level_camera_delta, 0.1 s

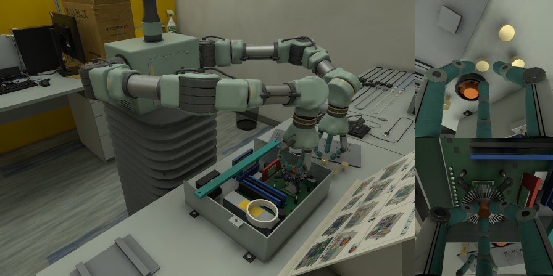R 251 494 643, 0 100 1, -26 -1 97, 16, tips 0 -16 146, 14 8 146, -13 8 146. L 403 531 779, 0 100 0, 57 0 -82, 31, tips 0 24 147, 21 -12 147, -20 -12 147. Base. Camera 587, -1 51 86, 100 2 0

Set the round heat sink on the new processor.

R499502499500500500485t500518490i478487486m522487485 L500500500500500500501t500500500i500500500m500500500 B500500500
